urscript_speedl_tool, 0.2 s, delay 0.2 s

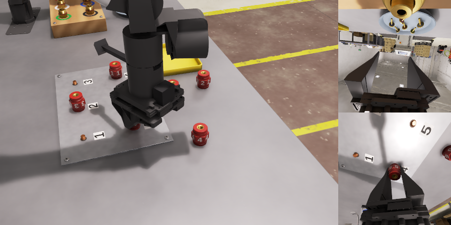R -77 409 492, 0 100 1, 66 0 75, 27. L -162 328 1043, 89 46 4, -2 -7 100, 75. Camera 435, -1 63 78, 100 2 0

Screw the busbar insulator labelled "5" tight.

speedl(in_tool([0.000, 0.000, 0.000, -0.01, 0.00, 2.12]), a=5) # right
rq_move(174) # right
speedl(in_tool([0.000, 0.000, 0.000, 0.00, 0.00, 0.00]), a=5) # left
rq_move(0) # left
